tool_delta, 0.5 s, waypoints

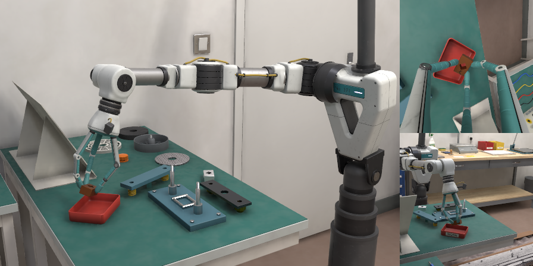R -304 524 1222, -29 93 -24, -94 -23 26, 30, tips 0 -29 202, 15 10 200, -14 10 201. Camera 607, 0 30 95, 100 1 0

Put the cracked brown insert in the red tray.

R500499502499501500485t500526493i493482495m508483495
